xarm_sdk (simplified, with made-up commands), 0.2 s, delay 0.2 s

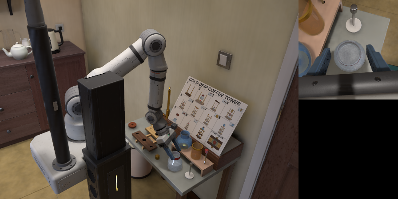R -205 -360 94, -57 -18 -80, -30 95 0, 66. Base. Camera -801 364 929, 65 -58 -49, -66 -76 3
arm.set_servo_cartesian([-205.2, -359.9, 94.2, 179.9, -36.9, -162.6])
arm.set_gripper_position(509)
base.move(0.0, 0.0, 0.0)

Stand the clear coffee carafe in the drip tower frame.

arm.set_servo_cartesian([-206.5, -360.5, 85.8, 180.0, -36.8, -162.6])
